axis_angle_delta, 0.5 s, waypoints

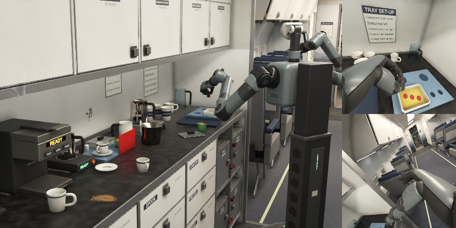R 371 -298 463, 81 43 -40, 46 -89 -2, 96, tips 17 -13 122, 29 106 123, 6 107 125, -18 107 121. L 650 162 179, 40 -50 -77, -79 -61 -2, 15, tips 17 -31 123, 25 -63 124, 6 -63 124, -14 -43 56. Base. Camera -1722 1887 664, 84 -50 -21, -51 -86 0

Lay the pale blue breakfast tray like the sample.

right position: 0.0 0.0 0.0; rotation: 0.50 -0.13 0.86 0.1
left position: 10.0 -13.9 -8.7; rotation: -0.02 0.00 -1.00 16.7; gripper: 0.1; thumb: 0.1 -1.1 -0.3; index: -0.1 0.7 -0.2; middle: 0.0 0.5 -0.2; ring: 0.0 0.0 0.0
base: 0.0 0.0 0.0
